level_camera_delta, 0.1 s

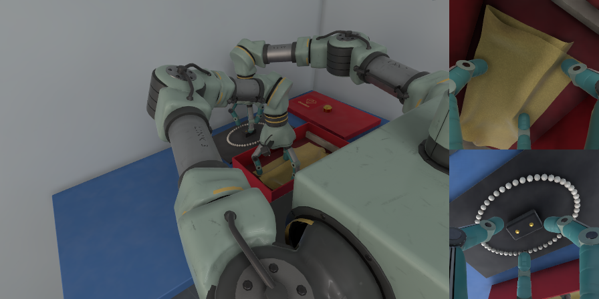R 39 486 809, 0 100 0, 92 0 -40, 58, tips 0 -37 147, 32 18 147, -32 19 147. L 114 517 597, 7 99 -7, -100 7 -4, 100, tips 0 59 147, 50 -29 147, -50 -29 147. Base. Camera 539, -5 59 81, 100 9 0

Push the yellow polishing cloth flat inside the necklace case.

R500500500500500500501t500500501i501500500m500500500 L501496500500500499499t500498500i501500500m500500500 B500500500
